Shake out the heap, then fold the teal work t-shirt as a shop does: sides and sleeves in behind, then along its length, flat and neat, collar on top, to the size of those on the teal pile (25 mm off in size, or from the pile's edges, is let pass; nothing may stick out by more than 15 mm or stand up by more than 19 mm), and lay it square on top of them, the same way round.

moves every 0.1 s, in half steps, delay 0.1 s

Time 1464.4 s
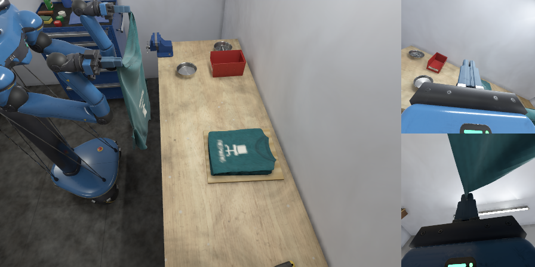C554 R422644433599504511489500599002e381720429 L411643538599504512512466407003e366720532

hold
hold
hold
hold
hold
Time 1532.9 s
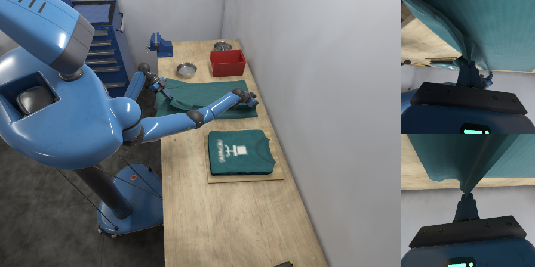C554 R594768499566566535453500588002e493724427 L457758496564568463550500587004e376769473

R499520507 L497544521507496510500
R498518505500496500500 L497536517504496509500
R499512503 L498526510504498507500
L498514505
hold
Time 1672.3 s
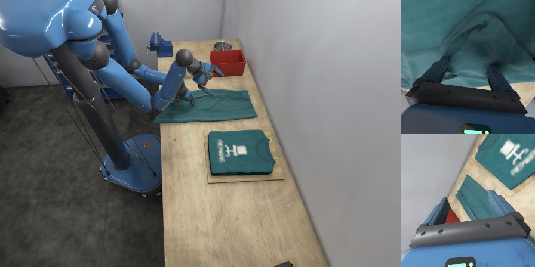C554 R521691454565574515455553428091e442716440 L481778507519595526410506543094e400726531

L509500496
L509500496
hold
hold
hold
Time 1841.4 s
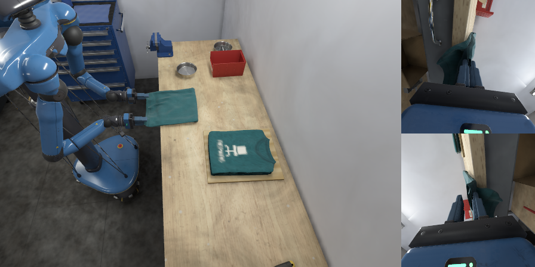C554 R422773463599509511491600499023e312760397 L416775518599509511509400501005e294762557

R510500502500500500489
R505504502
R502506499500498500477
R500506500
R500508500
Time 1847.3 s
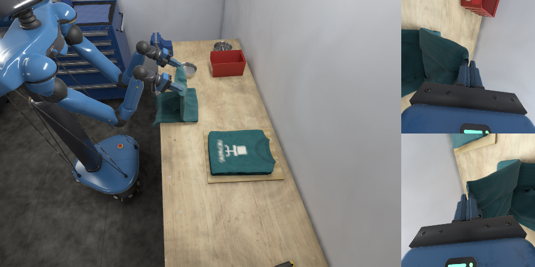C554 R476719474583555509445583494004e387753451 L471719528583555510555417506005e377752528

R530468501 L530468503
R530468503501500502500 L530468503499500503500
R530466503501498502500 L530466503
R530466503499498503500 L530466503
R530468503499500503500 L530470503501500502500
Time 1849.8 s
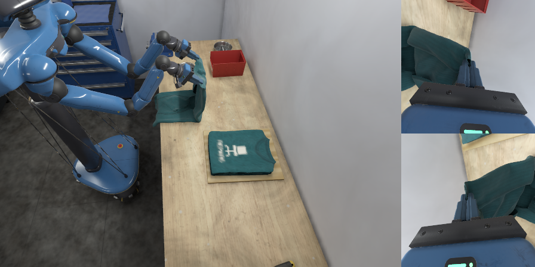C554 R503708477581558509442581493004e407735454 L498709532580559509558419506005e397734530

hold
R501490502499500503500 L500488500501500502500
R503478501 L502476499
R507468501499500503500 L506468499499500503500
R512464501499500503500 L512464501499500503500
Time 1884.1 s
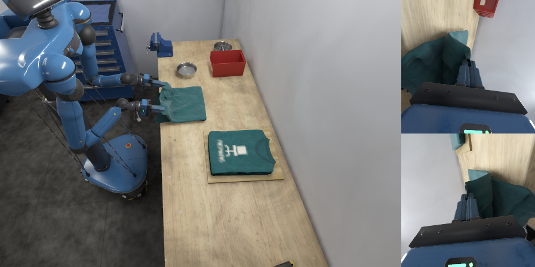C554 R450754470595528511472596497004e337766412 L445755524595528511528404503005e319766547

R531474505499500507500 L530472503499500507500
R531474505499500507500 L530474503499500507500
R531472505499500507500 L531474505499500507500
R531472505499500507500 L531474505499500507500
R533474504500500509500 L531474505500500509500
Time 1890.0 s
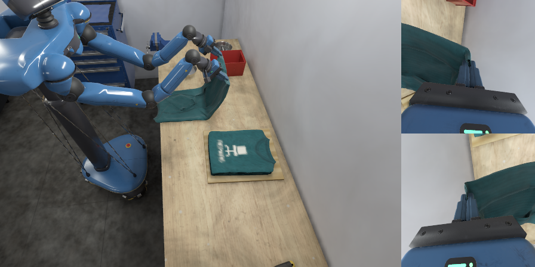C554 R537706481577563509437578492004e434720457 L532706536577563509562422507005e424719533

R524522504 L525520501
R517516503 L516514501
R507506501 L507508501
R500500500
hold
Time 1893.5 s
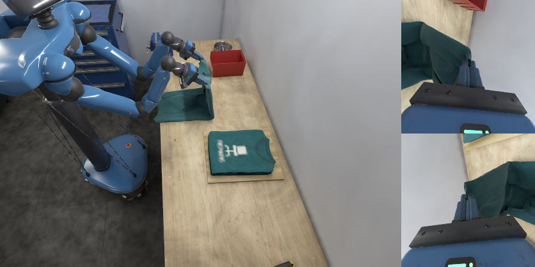C554 R508709477581558509442581494004e419741455 L503710531581558509558419506005e409740531

R467512496500500496500 L468510493501500497500
R467512496 L468512493500500496500
R468512493499500498500 L468514493
R471512494501500497500 L469514495501500497500
R471516494500500496500 L471514496501498497500
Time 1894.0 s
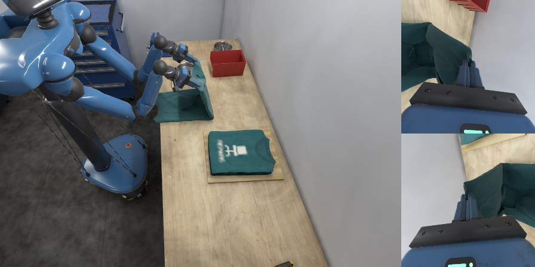C554 R499713476582556509444583494004e411748454 L494714530583556509555417506005e401747530

R471518494500500496500 L471516496500500496500
R470518497 L471518494
R470520497501500497500 L471520494501500497500
R471522496500500496500 L471522496501500497500
R473522495500500496500 L471524496500500496500
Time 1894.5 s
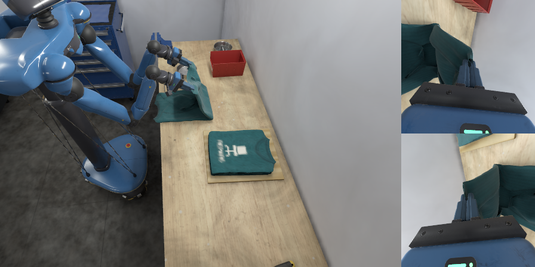C554 R491718474584553510447585494004e403755451 L486718528584553510553415505005e393754529

R473524495 L474524497
R474526497501500497500 L474526497501500497500
R476526496500500496500 L476526496500500496500
R479522497500500496500 L480522496
R486514498 L486514498501500497500
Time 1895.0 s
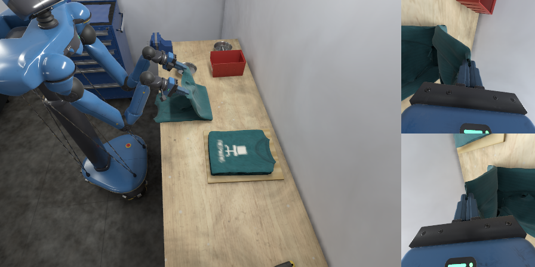C554 R484725473586550510450587495004e392761447 L479726527586550510549413505005e381761530

R493508499 L493508499
hold
hold
hold
R500498500
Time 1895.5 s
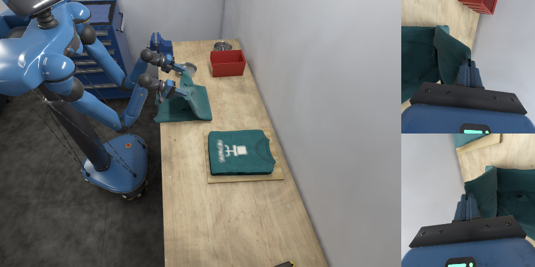C554 R482727473587549510451587495004e388763446 L477728527587549510548413505005e378762530

hold
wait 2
R495504498 L496502500
R490508498501500497500 L488508499499500498500
R483512497 L483512497
R479516497500500496500 L479514497501500497500
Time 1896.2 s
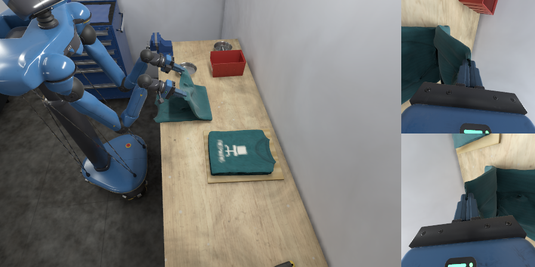C554 R480728473587548510452588495004e385764445 L475729527587548510548412505005e374764531

R477518498 L477516498500500496500
R479518497500500496500 L479520497500500496500
R479518497 L479518497
R479518497501500497500 L479518497501500497500
R480518496501500497500 L479520497
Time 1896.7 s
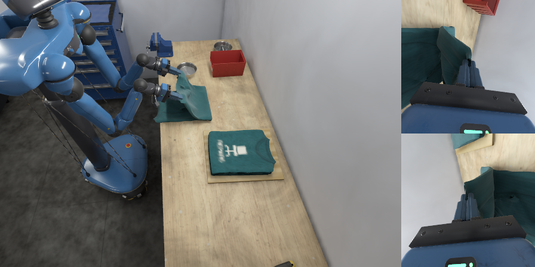C554 R475733472588546510455589495004e377767441 L470733526588546510546411505005e366766532

R480520496500500496500 L480520496500500496500
R479520499 L480520496
R479520499501500497500 L481518498501500497500
R481520498500500496500 L481518498500500496500
R481520498 L481520498
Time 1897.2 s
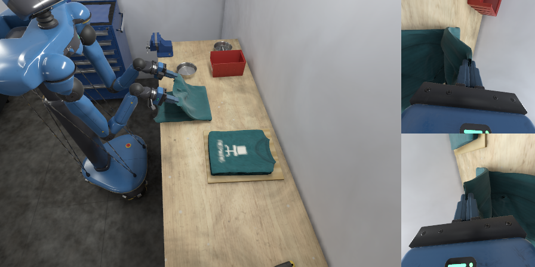C554 R469738471590543510457590495004e367769436 L464739525590543510543410505005e356769534

R481520498501500497500 L481520498501500497500
R481520498501500497500 L481520498501500497500
R483520497500500496500 L480520496
R483522497 L480522496499500498500
R482522500 L483522497
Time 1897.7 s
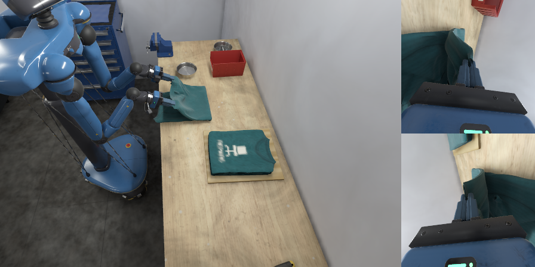C554 R464744471591540510460592495004e358770431 L459745525591541510541409505005e345770536

R482522500 L483522497501500497500
R482522500501500497500 L483522497
R482524500 L483522497499500498500
R482524500 L483522497
R484524499499500498500 L483522497501500497500
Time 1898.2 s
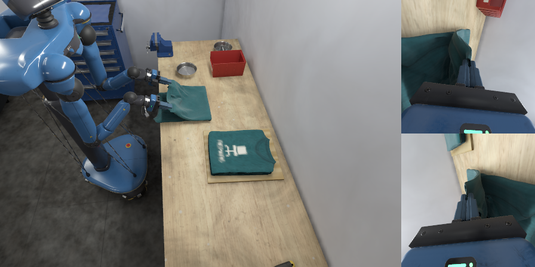C554 R460751471592539510461592496004e350769425 L454751524591540510539408505005e336770539

R485522501 L483522497
R485522501501500497500 L485524496
R485524501 L485524496499500498500
R487526502 L487522495
R487526502 L487524495
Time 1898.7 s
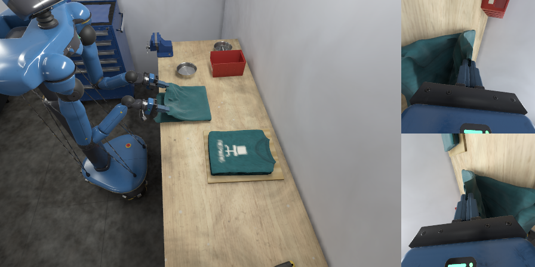C554 R455757471592538510463593496004e344768420 L450757523592538510538408505005e328769542

R487524502 L488526497
R490524503 L489526496
R490526503 L488526495
R489526505 L490526494
R489528505501500502500 L491526495501500502500
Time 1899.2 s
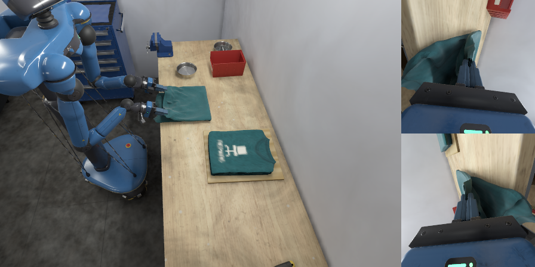C554 R452765471592537510463593496004e340767415 L446765522592538510538407505005e322767546

R491528504 L491526495
R492526506 L492526493
R494520505498500501500 L495522494
R496514502 L496516497
R498508501 L497508499
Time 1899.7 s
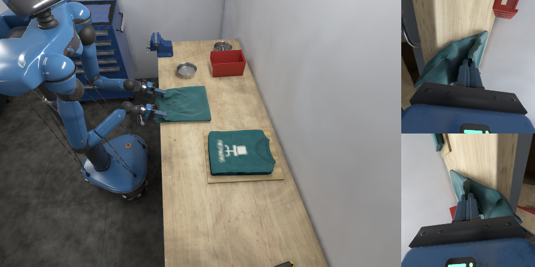C554 R450772473592539510462592496004e339766414 L445772520592539511538408504005e320767547

hold
hold
R500502500 L500500500
R500504500 L500504500
R499506498 L500508500
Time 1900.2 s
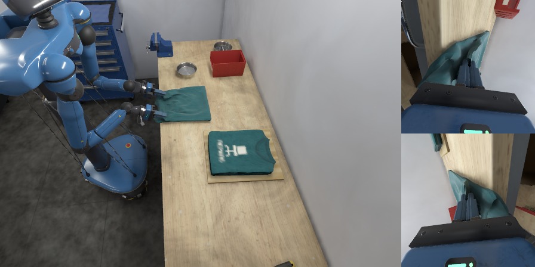C554 R450773473592539510461592495004e339766413 L444773520592539510538408505005e320766548

R497508499 L500510500
R498510501 L498510501
R500510500 L498510501
R500510500 L500508500
R499510498 L500508500
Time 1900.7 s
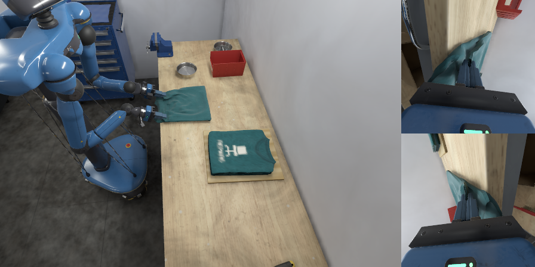C554 R449776473592539510461592496004e338766413 L444776520592539511538408504005e319766548

R499506498501500502500 L499508498501500502500
R500504500 L499506498
hold
R500502500
hold
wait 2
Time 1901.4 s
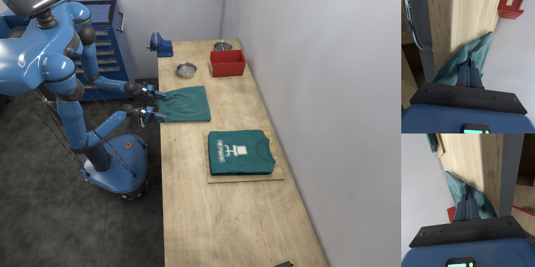C554 R449777473591539510461592496004e338766413 L444777520591539511539408504005e319766548

hold
R500502500 L500502500
R500504500 L500504500
L500504500
R500504500 L500504500
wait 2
R497504499 L497504499
R493504499 L495504498
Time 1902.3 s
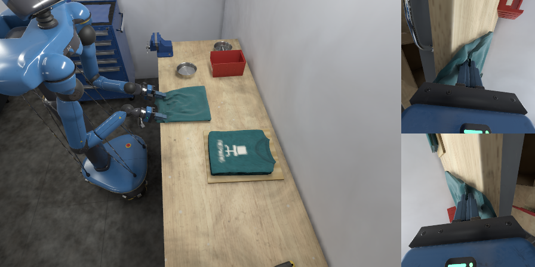C554 R449777473592539510461592496004e338766413 L444777520592539511539408504005e319766548

R490504498 L491504500
R488504499 L488504499
R486504498 L486504498
R486504498 L487504500
R488504499 L489504501
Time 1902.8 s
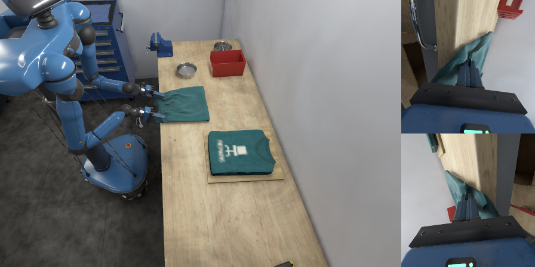C554 R447777472592539510461592496004e337765411 L441777520592539511539408504005e318766549

R492504497 L491504500
R495504498
hold
hold
hold
R500506500 L497504504
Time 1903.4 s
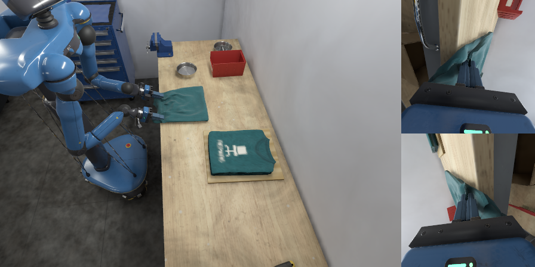C554 R445777472592539510461592496004e337765409 L440777520592539511539408504005e316765551

L496504506
L498504510
L499504512
L498504514
L498504514
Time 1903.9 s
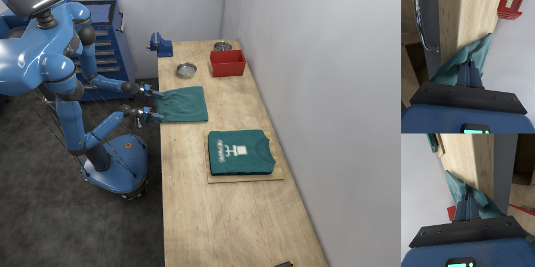C554 R445777472592539510462592496004e337765409 L440777521592539510539408504005e315765550

L498504514
L500504513
L500504513
L499504512
hold
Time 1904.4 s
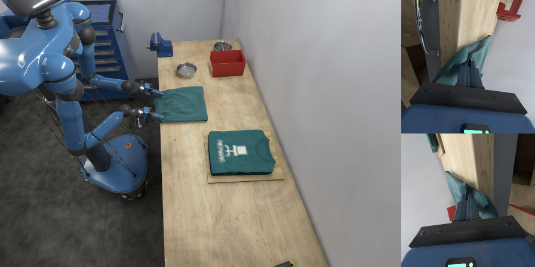C554 R445777472592539510462592496004e337765409 L439777524592539510539408504005e313764550

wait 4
R500502500500500500500 L500500504500498500500
R500496500501500497500 L500496504499498498500
R497490499500500496500 L500490504500500496500
R497486499499500494500 L499484503501500493500
R496488500500500491500 L496486502502500490500
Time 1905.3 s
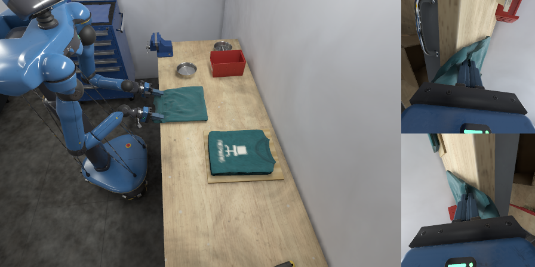C554 R445776472593536510464593496004e336765408 L439776525592537510537407504005e312764550

R496492500502500490500 L496492502502500490500
R494494501502500490500 L496496502502500490500
R493496499502500490500 L494496501499500489500
R491498500502500490500 L492498502499498489500
R488498499500498491500 L491498500502500490500
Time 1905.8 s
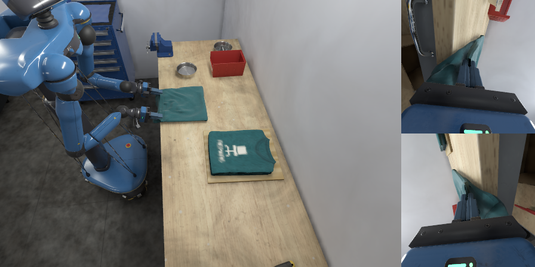C554 R443774472595529511471596497004e336764405 L438774525595529511529404504005e309762552

R488498499499500489500 L489498501502500490500
R488498497501500488500 L488498499502500490500
R486500498502500490500 L487500500502500490500
R484500499502500490500 L487498500502500490500
R487500500501500493500 L488498499500500491500
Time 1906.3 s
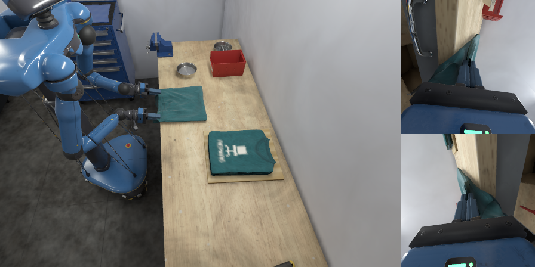C554 R440774472597520511480598498004e335762401 L435774525597521511520402502005e307761555

R489500501500500496500 L490500498499500494500
hold
hold
hold
hold
hold
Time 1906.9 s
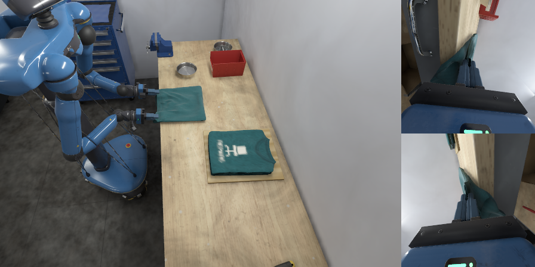C554 R438774472598517511484599498004e336761399 L433774525598516511516401502005e306760557

R500500500
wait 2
R497500499501500497500 L497500499501500497500
R495500498500500496500 L495502498
R493500499500500496500 L495502498501500497500
R493500499501500497510 L495502498501500497510
R496498497501500497504 L497498499501500497504
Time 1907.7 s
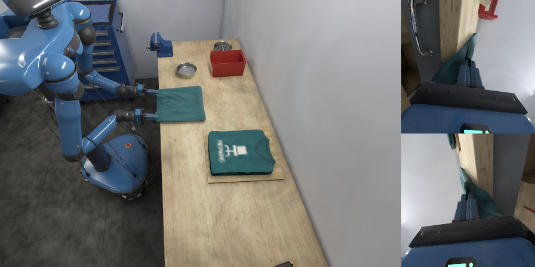C554 R437774472598514511486599498004e336761398 L432774525598515511514401502005e306759558

R497496499499500498509 L498496501500500500509
R498494501500500500500 L498494501500500500500
R498494501500500500506 L498494501500500500515
R500494500 L500494500
R500494500500500500519 L500494500500500500507
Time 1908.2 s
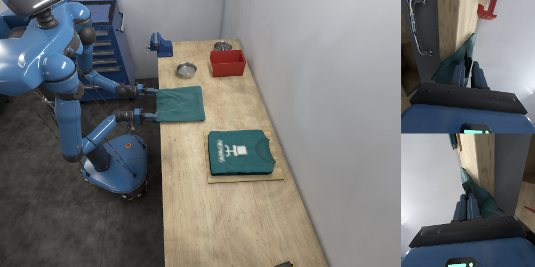C554 R436773471598514511487599498020e336761397 L432773525598514511514401502020e305759559

R500494500 L499494498
R497494499 L497494499
R488498499 L488498499501500497500
R482500500 L479500497
R479500499501500497500 L474502497
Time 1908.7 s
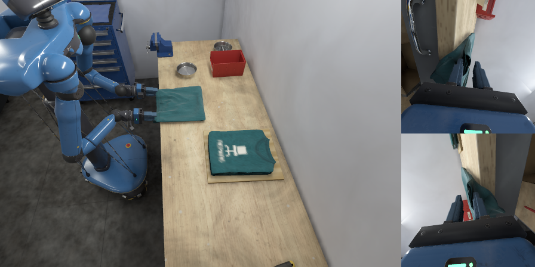C554 R434772471598514511486599498026e337760395 L429772524598513511513401501026e305758562

R479502497501500497503 L477502498499500498503
R479504497 L477502498
R479502499 L477502498
L486500498
hold
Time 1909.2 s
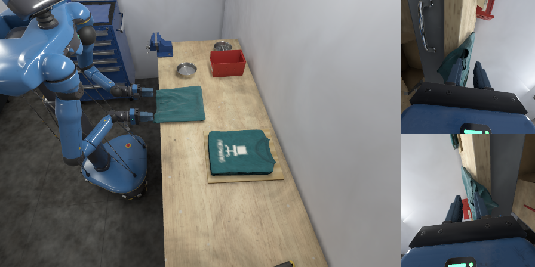C554 R429773471599512511488599499029e340759390 L423773524599513511512401502029e305756569

R500500500
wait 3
B496501500
B484504500
R497498499499500498500 B472508500
B467510500
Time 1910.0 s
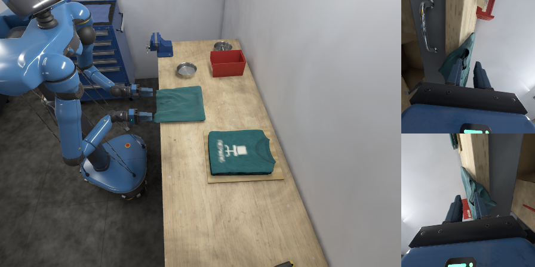C554 R426773471598513511487599499029e334759391 L420773524598513511513401501029e298756569

B473508500
B486503500
hold
L518508496501500502500
hold
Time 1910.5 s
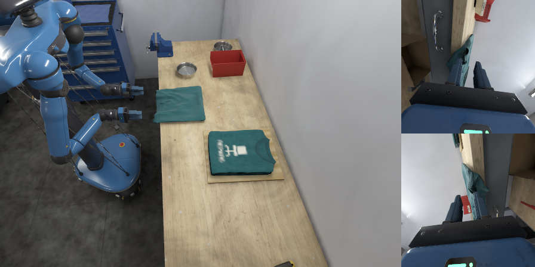C554 R414772472599512511488599498029e326759392 L409772526599512511512401501029e291756570

hold
R488494503
hold
L502500499
hold
